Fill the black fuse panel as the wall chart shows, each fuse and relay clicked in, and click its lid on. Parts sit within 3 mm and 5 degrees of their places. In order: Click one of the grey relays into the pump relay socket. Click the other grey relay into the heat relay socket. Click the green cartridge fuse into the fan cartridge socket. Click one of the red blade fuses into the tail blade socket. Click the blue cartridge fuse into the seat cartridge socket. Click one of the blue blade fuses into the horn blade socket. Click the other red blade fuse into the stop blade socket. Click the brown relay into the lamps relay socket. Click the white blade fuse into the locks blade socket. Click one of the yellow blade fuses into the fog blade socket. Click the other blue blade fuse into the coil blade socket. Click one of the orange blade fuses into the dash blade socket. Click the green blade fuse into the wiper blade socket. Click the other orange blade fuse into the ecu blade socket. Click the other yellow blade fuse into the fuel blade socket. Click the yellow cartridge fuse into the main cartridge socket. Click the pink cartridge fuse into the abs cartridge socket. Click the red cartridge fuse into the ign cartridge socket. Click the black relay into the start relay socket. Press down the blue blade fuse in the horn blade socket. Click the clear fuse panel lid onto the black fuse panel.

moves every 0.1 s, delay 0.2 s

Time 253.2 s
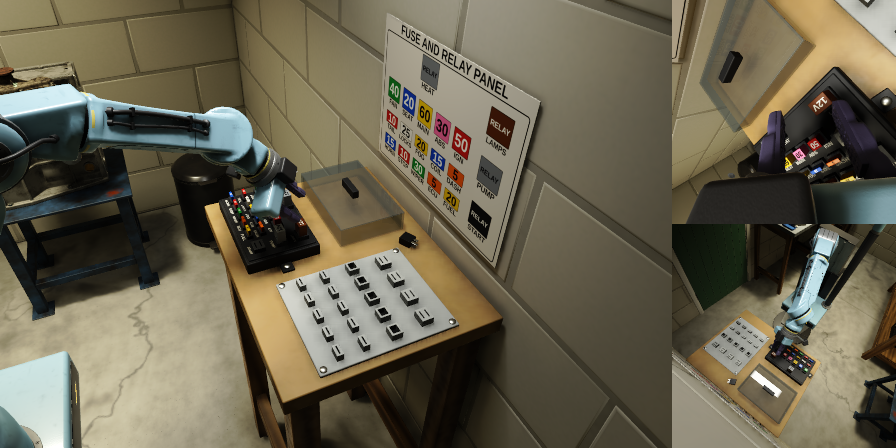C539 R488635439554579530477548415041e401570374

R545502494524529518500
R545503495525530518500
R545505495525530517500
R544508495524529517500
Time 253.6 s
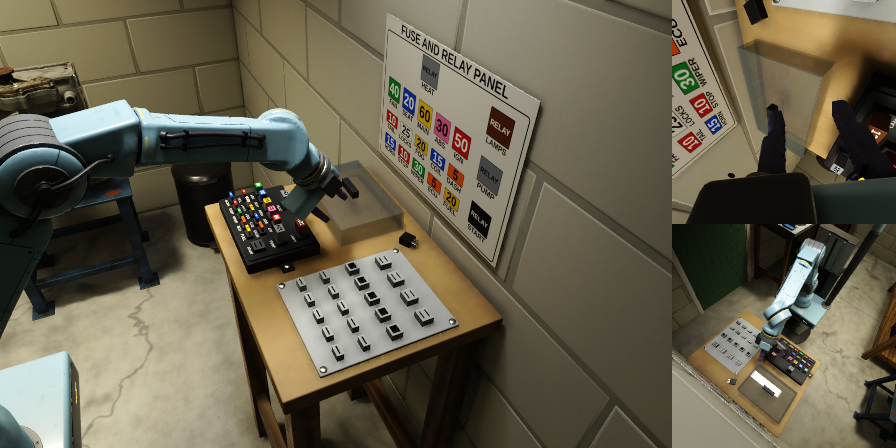C539 R506634437546581536432559456041e416578374

R544510496524529517500
R544513496524529518500
R541516496524529517500
R535521496523528516500
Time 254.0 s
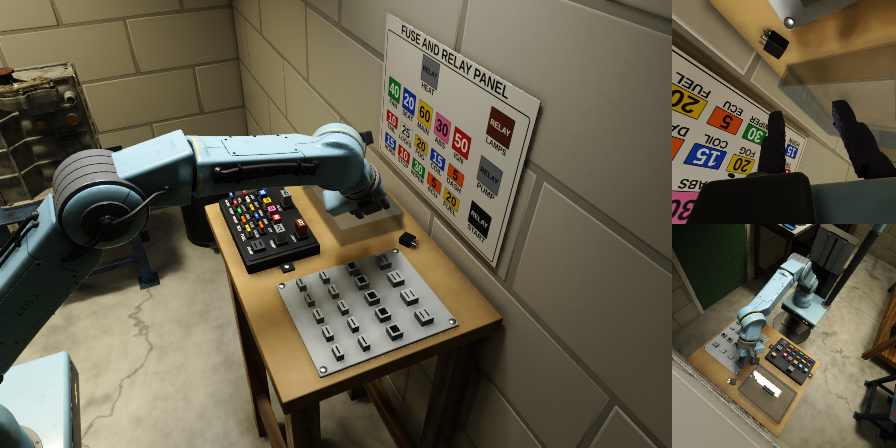C539 R523637435544578545411546506041e431591376

R528525497520524514500
R517524499514517510500
R508521499508510506500
R501511500504504502500
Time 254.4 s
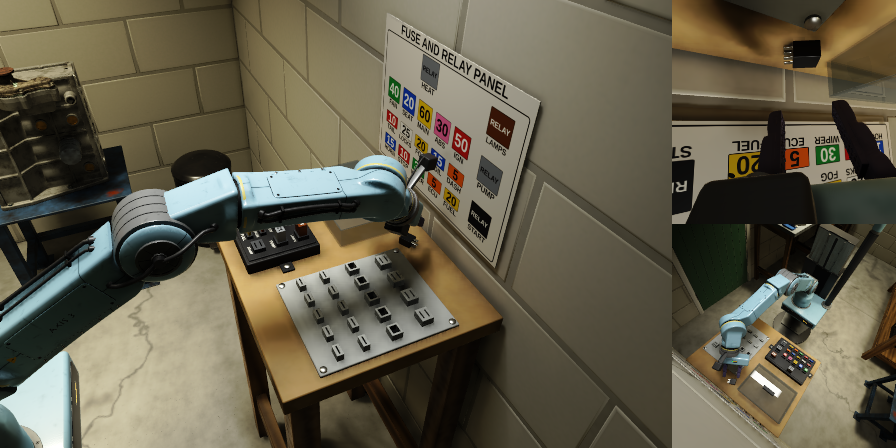C539 R541646433545572553419508557041e443606376

hold
hold
hold
R497507503
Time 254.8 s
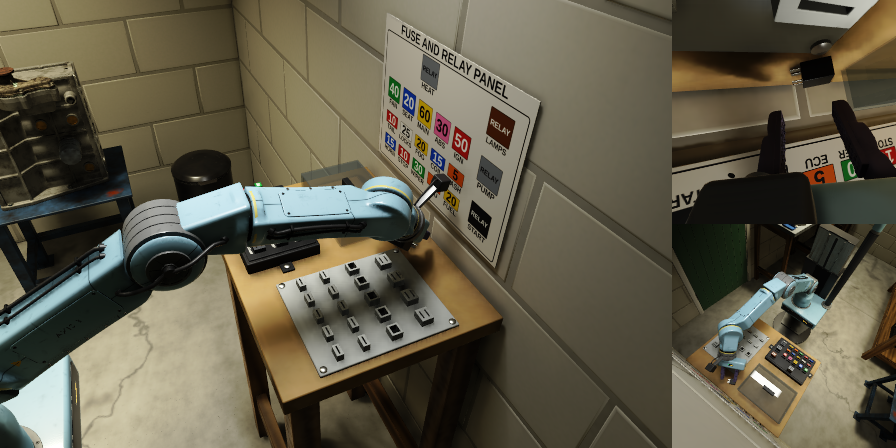C539 R543651432546570555424499565041e444608376

R494512506
R495514505
R498513501
R500512499
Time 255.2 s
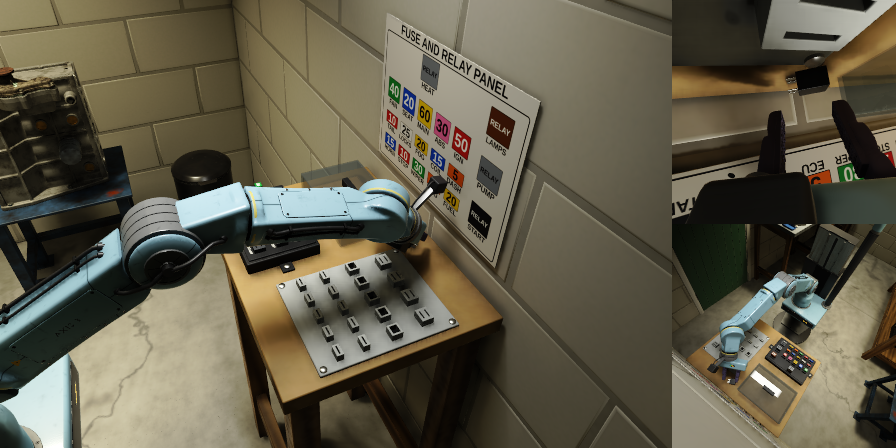C539 R542653433546570555424499565041e444608376

R500511500e504503496
R500508500
R500506500
R499502501
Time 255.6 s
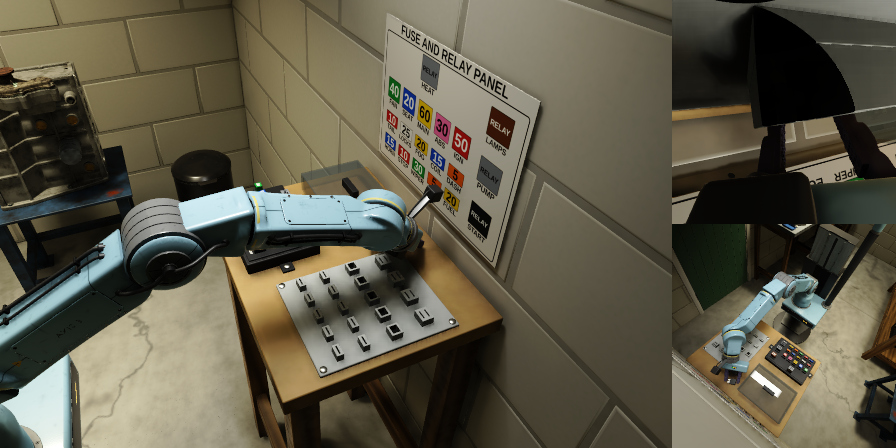C539 R542659434546570555424499565041e444609375

R498502501
hold
R499502501
hold
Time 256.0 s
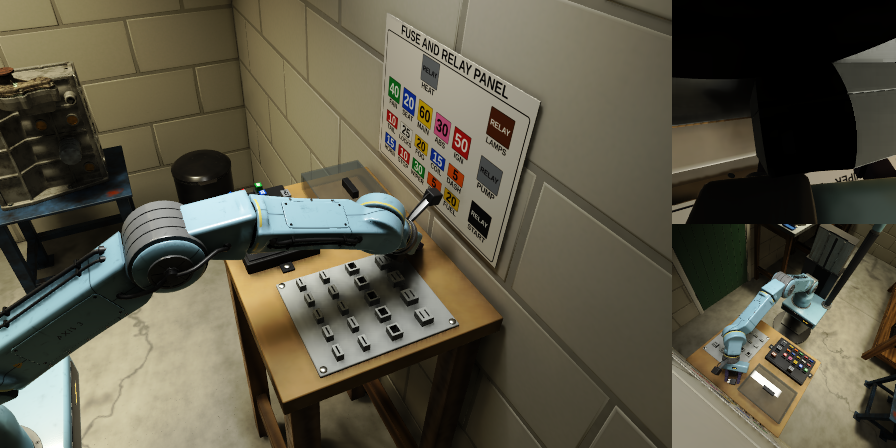C539 R541660434546570555424499565040e444608375

R499502501499499500460
hold
hold
hold
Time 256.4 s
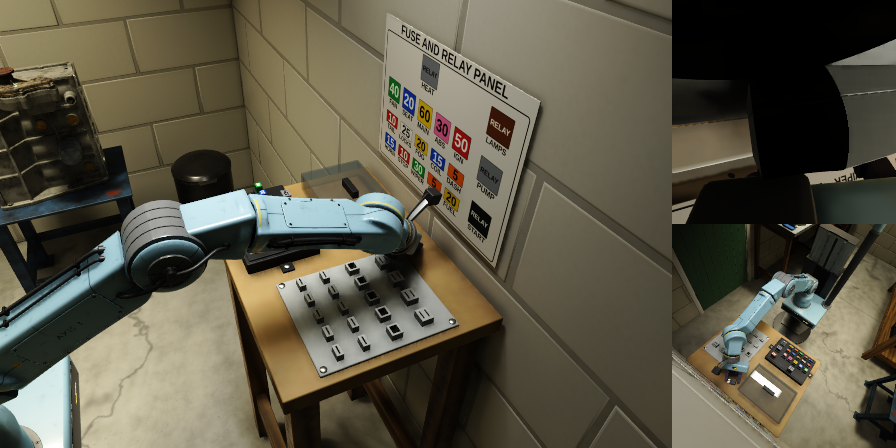C539 R541660434546570555424499565041e444608375

hold
hold
hold
hold
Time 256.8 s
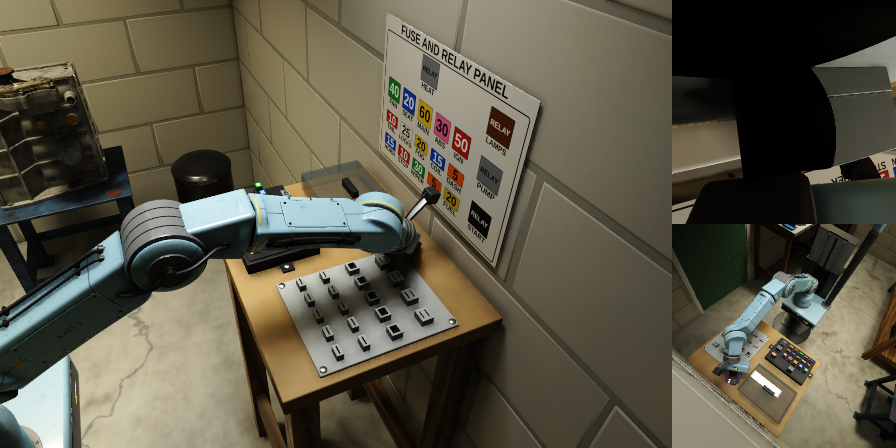C539 R541660435545570555423499564033e444608375

R502494499
R499487498500499500500
R486485496500490500500
R470490491500480500500
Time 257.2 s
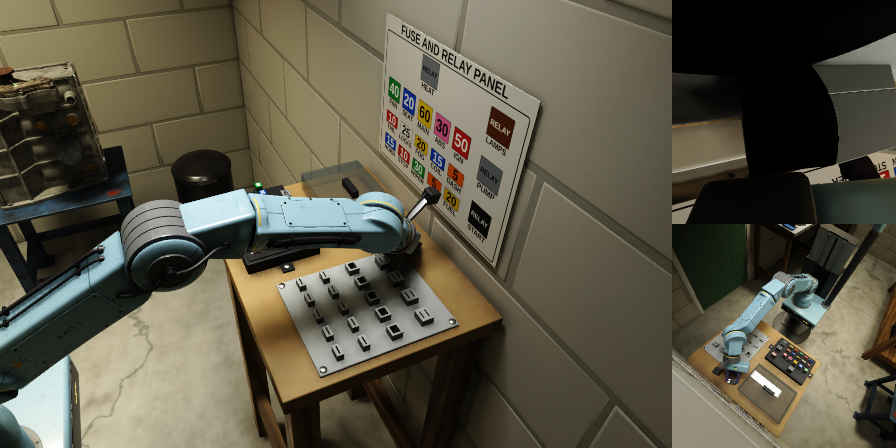C539 R541660435546570555424499565033e444608375

R455493486500473500500
R444495483500470501500
R439497480500469501500
R438498479500469501500
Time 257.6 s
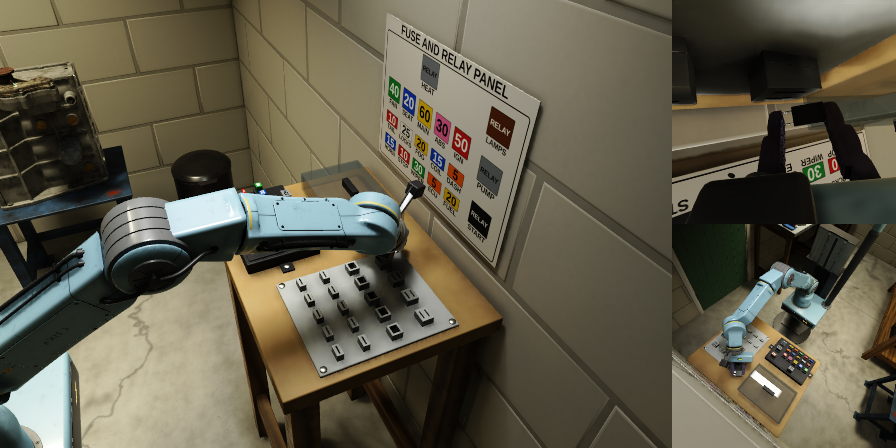C539 R530655431531570564410500544033e442600365

R437499479500470501500e488482466
R436500479500470501500e488485469
R438501479500470500500
R439503479500470500500
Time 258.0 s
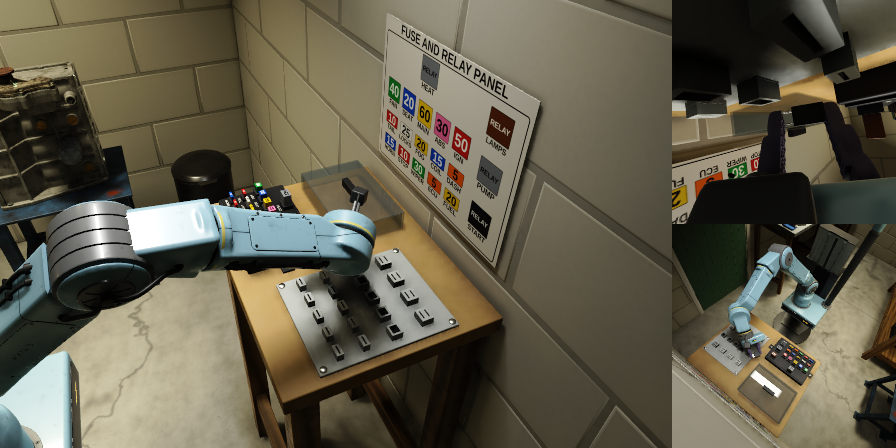C539 R503654423501570571400500500033e436590349

R442504479500470501500
R450506481500472501500
R466508487500478501500
R482510493500486501500
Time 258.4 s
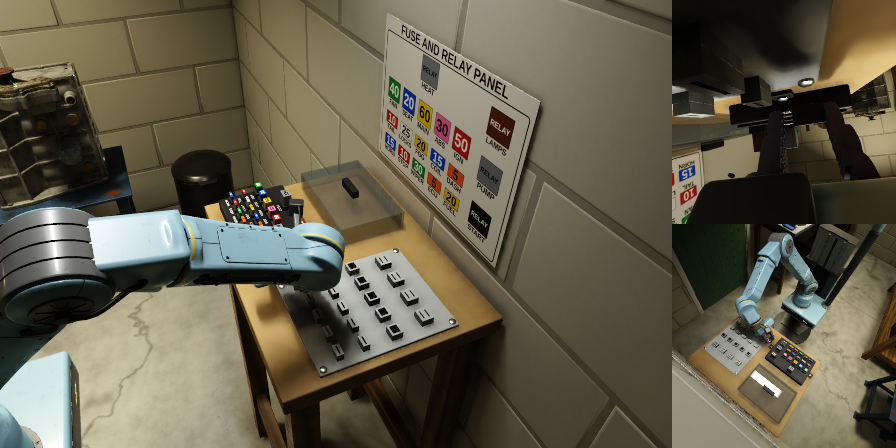C539 R480655415475570566407501463033e431585340

R493511498
R498508499500498500500
R500505500
R500503500500500500510
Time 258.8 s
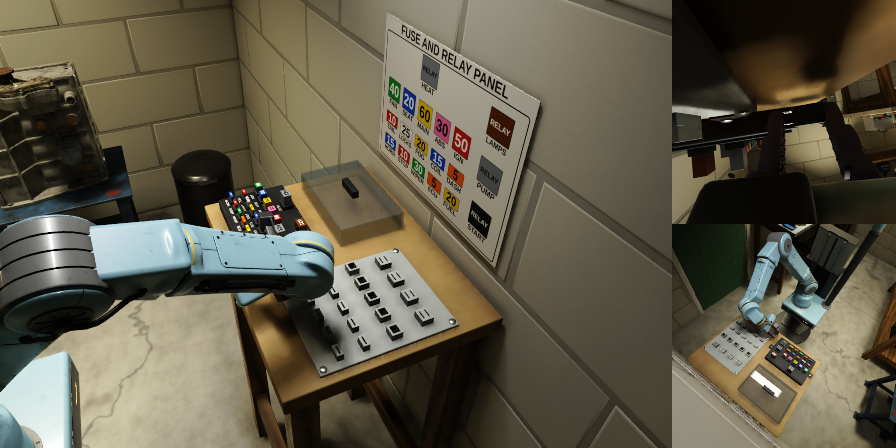C539 R467659410457570557421501439033e432586338

R500502500500500500507
hold
hold
hold
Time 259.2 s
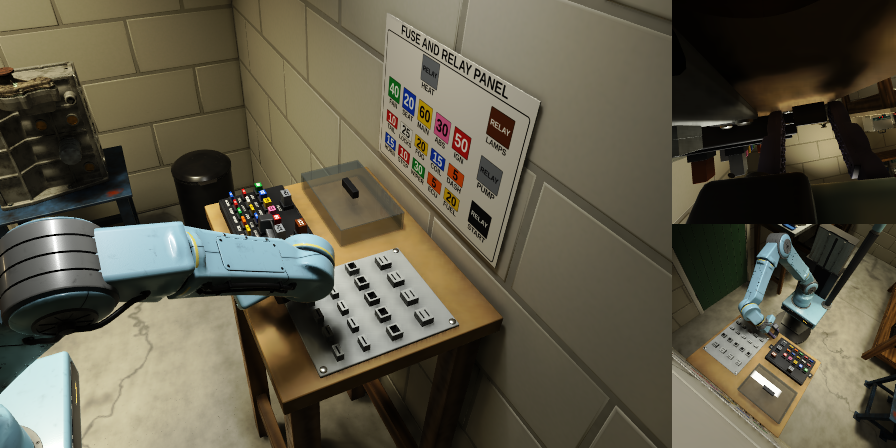C539 R468660410457570557421501439037e432586338

hold
R500486500e495496498
R501472501500502500491e489490498
R501471501500513499500e479481497
R501480501501525499500
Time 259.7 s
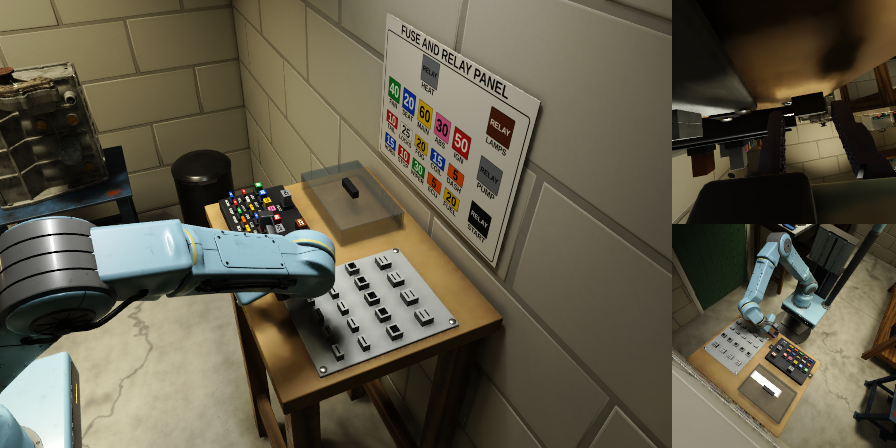C539 R468658410457570557421500439040e432586338

R500487499503534500500
R499491498503540500500
R499495495503541500500
R499498494502539499500e461478498
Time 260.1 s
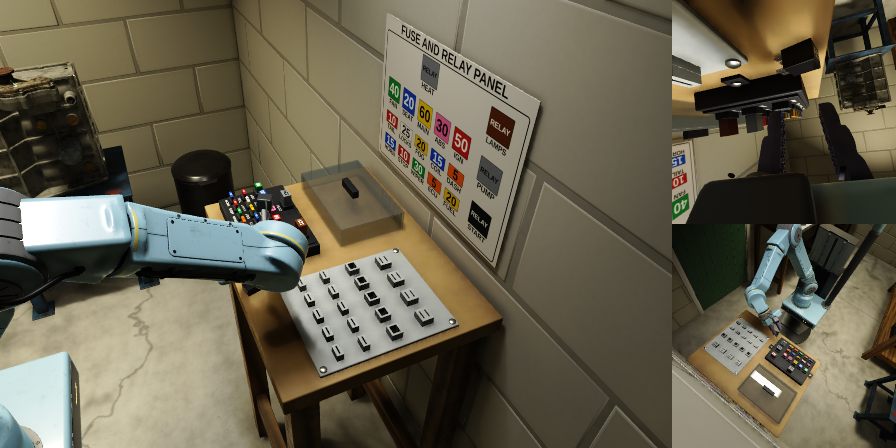C539 R468649411477569569406502467030e419576337

R499501494502532500500e472486493
R498502495502524500500e483493491
R499503496501519500500e490497490
R499502497501517500500e495499486
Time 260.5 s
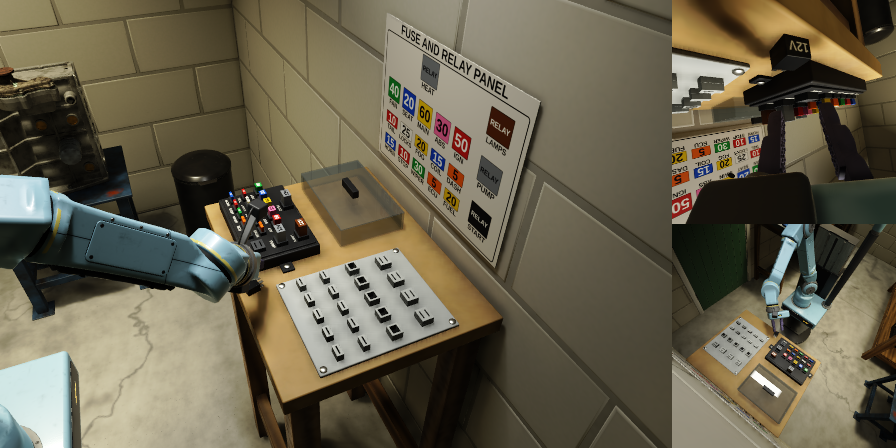C539 R467648409518567572403502523030e403566336

R499503497501517500500e502504478
R498507496499514501500e512511469
R498505496500511500500e518516465
R501500499502510498500e517515471
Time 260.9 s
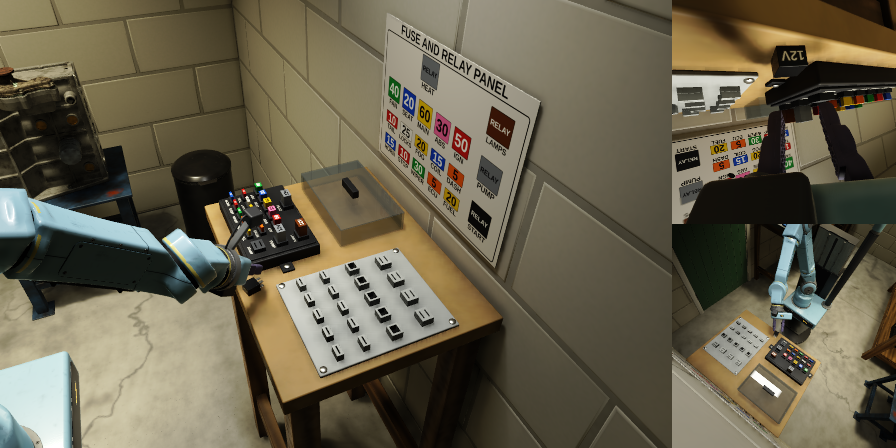C539 R466650407538566564414501551030e401566330

R501500499502510499500e514512481
R500503499500509500500
R500504497500509500500
R499504498501509500500e509508493
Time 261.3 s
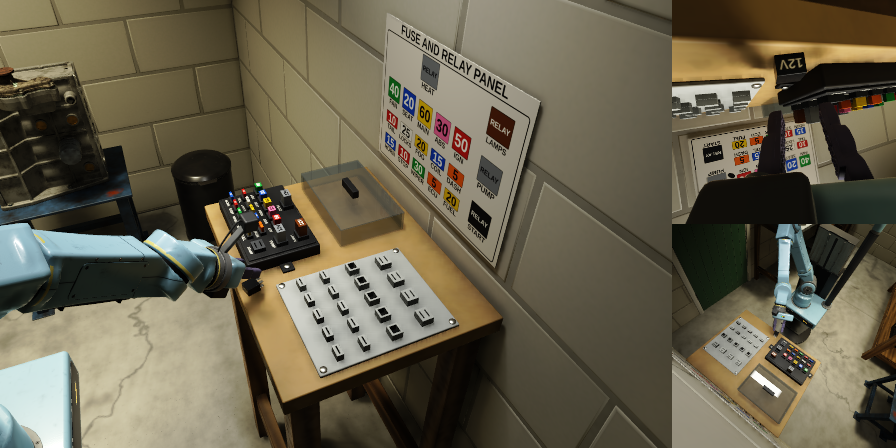C539 R466651406548565559422501563030e407572318

R500504498501509500500e509507495
R499507498500510500500e510506500
R499511499500511500500
R500516499501508500500
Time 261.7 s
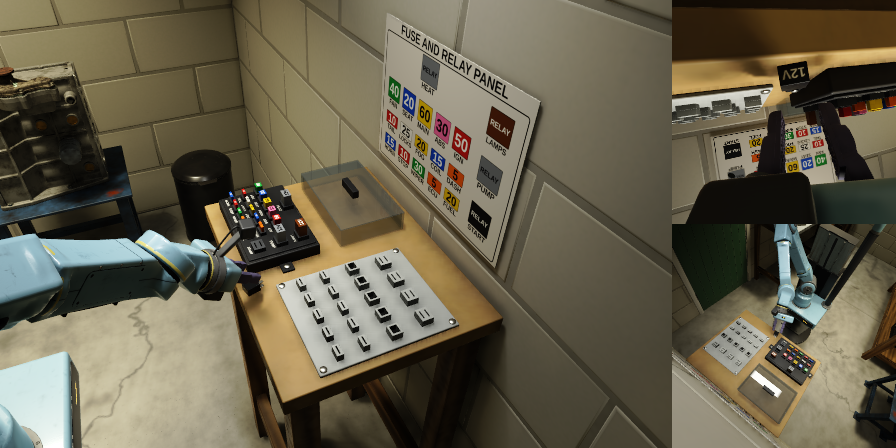C539 R466652405556564552432500573030e411575315

R500519500
R500516499
R499510500
R499504501
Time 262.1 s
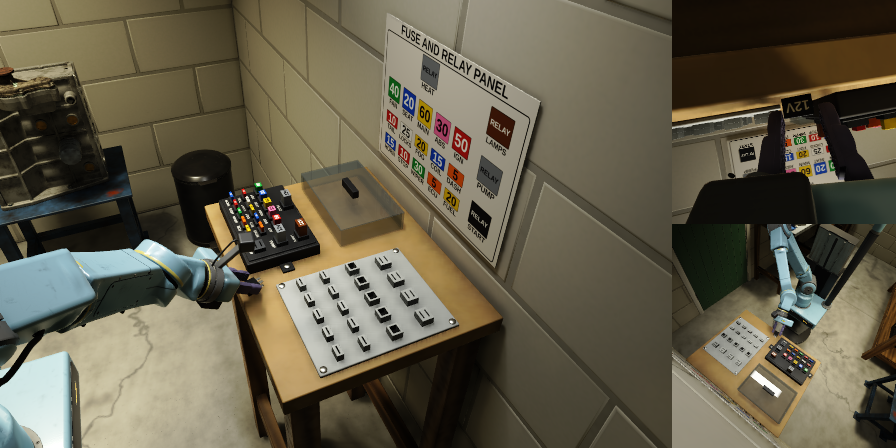C539 R466659405561564547439499579030e418580315

R499503502499500500470
hold
hold
hold
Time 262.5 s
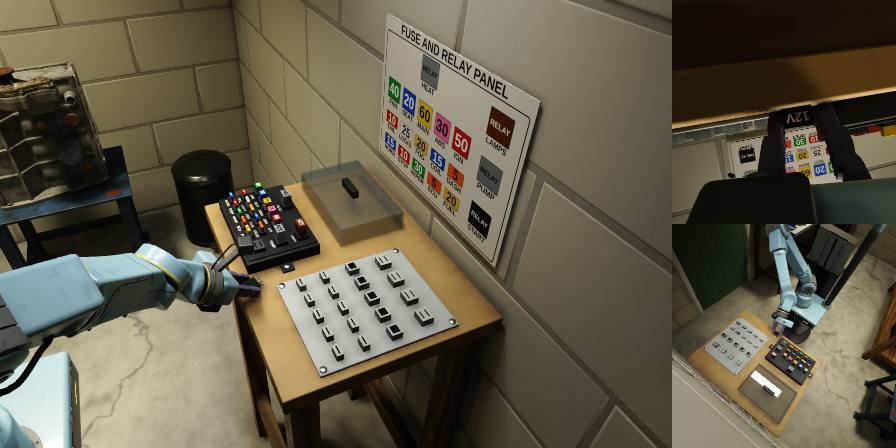C539 R466660405561564547439500579027e421581315

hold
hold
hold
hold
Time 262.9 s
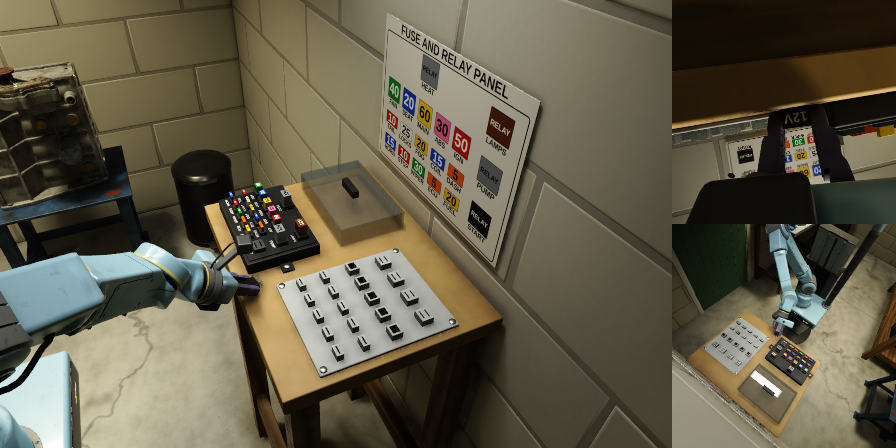C539 R465660405561563548438500579022e421581316

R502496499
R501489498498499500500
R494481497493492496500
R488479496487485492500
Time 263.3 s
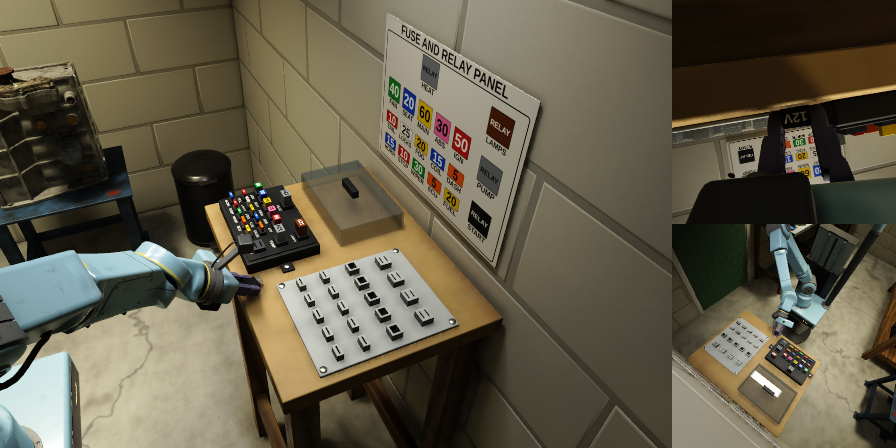C539 R466659405561564547439500579022e420580316

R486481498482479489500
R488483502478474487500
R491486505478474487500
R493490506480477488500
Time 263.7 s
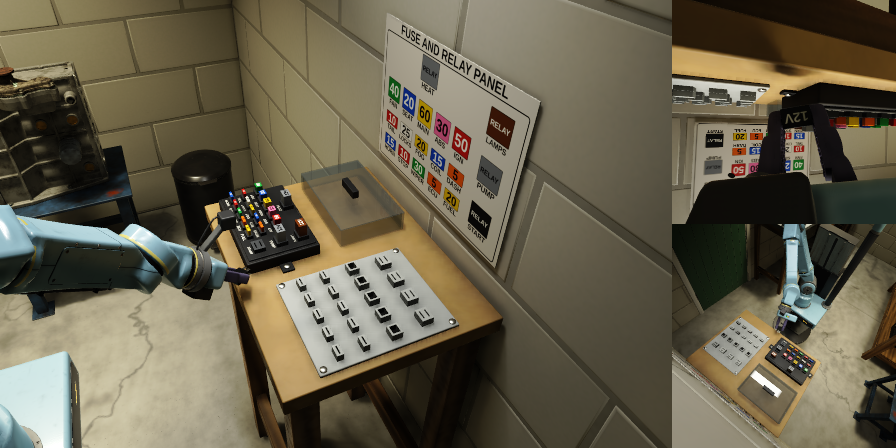C539 R461651404557567548423525558023e404569322

R495492505483480490500
R497494505487485493500
R498496504491490494500
R498497503492491495500
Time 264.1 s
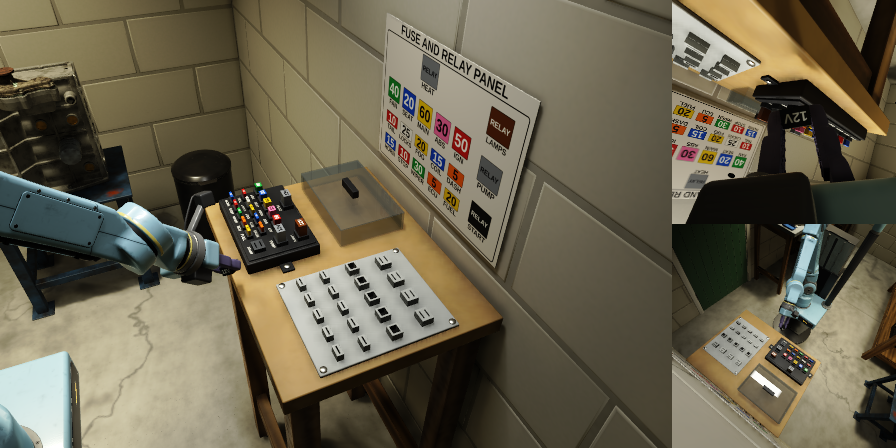C539 R458647407553571546416549521022e385560339

R499498502493492496500
R499497504492491496500
R499498502492491495500
R499497504491489494500
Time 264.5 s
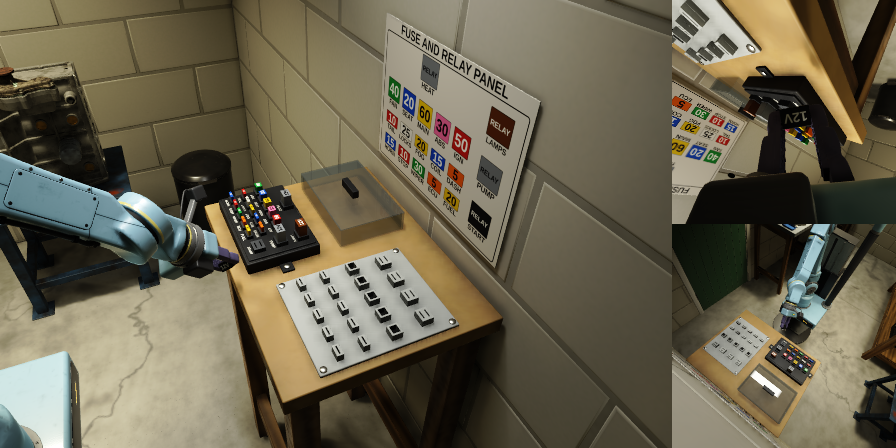C539 R457646408552573545418557503022e379558347

R499497504489488493500
R499497506487486493500
R499497506487485493500
R500497507485482491500
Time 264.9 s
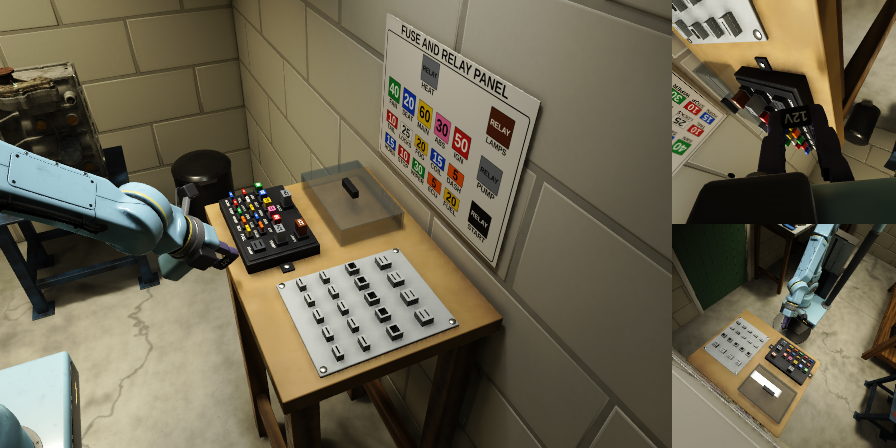C539 R457644410551575543425563480022e377558350

R499496510482479489500
R500496512479477487500
R501496513477474486500
R502496514476472486500
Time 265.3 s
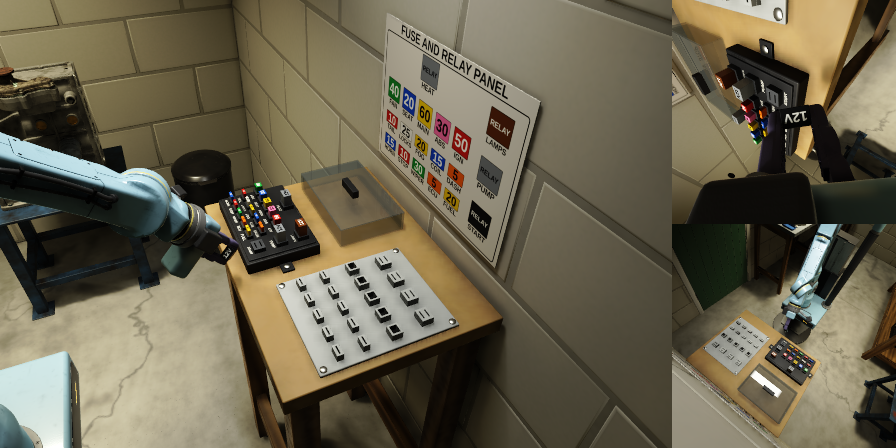C539 R457642414550577539445563446022e377558353

R504496514475471485500
R505498515475471485500
R507499517475471485500
R509499517477473486500
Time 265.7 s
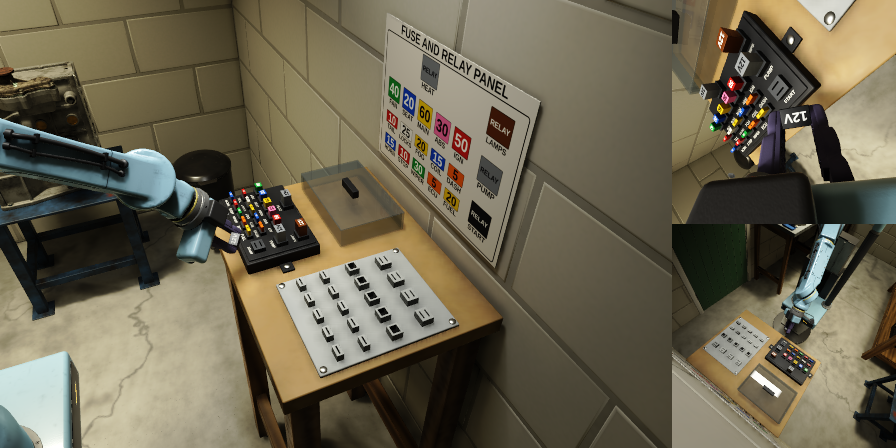C539 R458641420552579532488544411022e379559357

R511501517478474487500
R511504514482479489500
R509508510489487493500
R505508505495494496500
